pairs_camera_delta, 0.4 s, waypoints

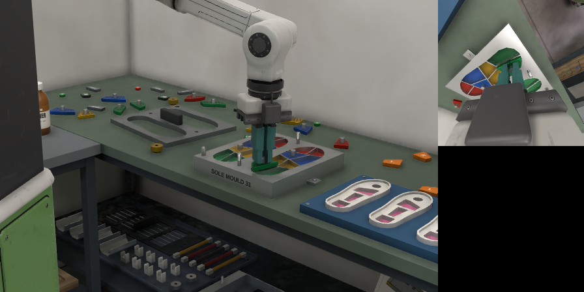R 85 18 1382, -2 94 33, -95 9 -30, 10. Base. Camera 531, 1 -94 -33

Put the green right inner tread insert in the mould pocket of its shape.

position x=+0 y=+9 z=+3 grip=-10 | base forward=+0 left=+0 turn_left=+0.0
